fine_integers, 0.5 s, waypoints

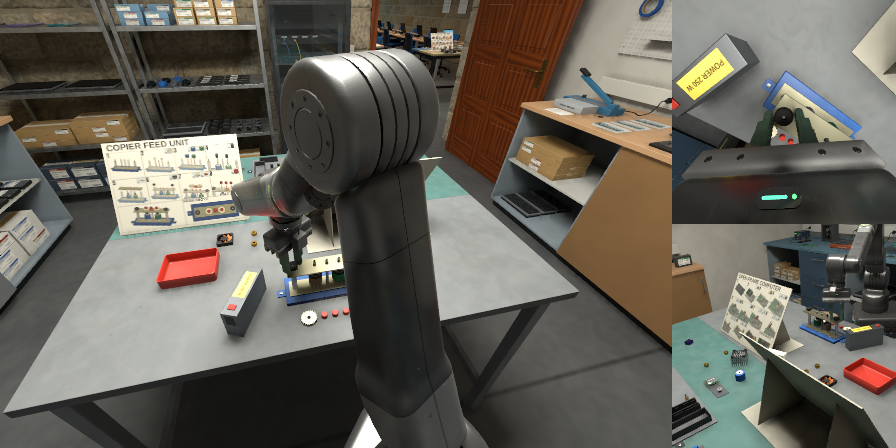R 282 415 106, 0 0 -100, 100 -9 0, 31. Base. Camera -96 48 625, 67 42 -61, 53 -85 0
28243,41524,10620,23181,21196,0,3076,0,0,0

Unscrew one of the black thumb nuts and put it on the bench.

28213,41552,10648,22293,22108,44,0,2,4,-1
